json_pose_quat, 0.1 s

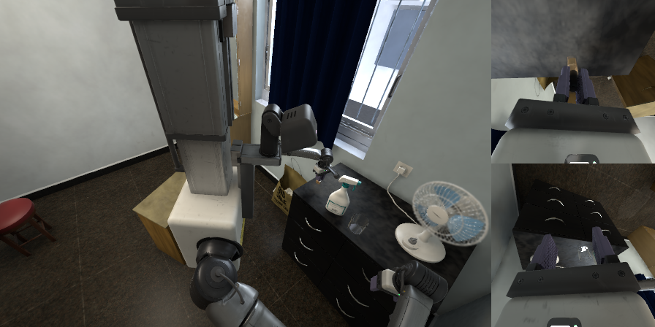R 569 -138 1042, -4 19 -98, -95 31 10, 60. L 511 541 887, 0 0 -100, -88 -47 0, 14. Base. Camera 147 -416 1790, -9 76 -65, 99 10 -1
{"right": {"position": [0.569, -0.138, 1.042], "rotation": [0.038, -0.581, 0.808, 0.089], "gripper": 0.060}, "left": {"position": [0.511, 0.541, 0.887], "rotation": [0.001, -0.856, 0.517, -0.003], "gripper": 0.014}, "base": [0.000, 0.000, 0.000]}

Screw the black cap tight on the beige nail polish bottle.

{"right": {"position": [0.553, -0.124, 1.051], "rotation": [-0.016, -0.472, 0.872, 0.131], "gripper": 0.059}, "left": {"position": [0.479, 0.530, 0.920], "rotation": [-0.023, -0.901, 0.433, -0.013], "gripper": 0.000}}
